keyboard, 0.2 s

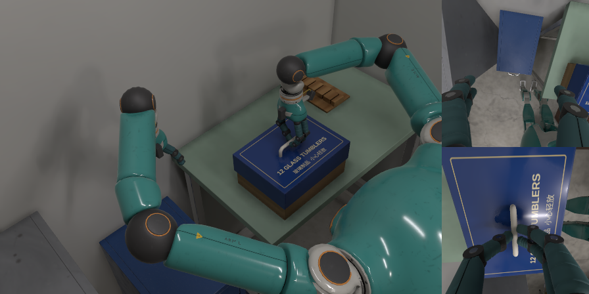R 121 1001 988, 3 100 -5, 66 -6 -75, 4, tips 0 -12 145, 12 9 146, -12 9 147. L -225 893 776, 0 100 0, 71 0 71, 126, tips 0 75 145, 12 -74 147, -12 -74 147. Base. Camera 1968, -6 72 70, 100 8 0

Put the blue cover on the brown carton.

R> f5 x4
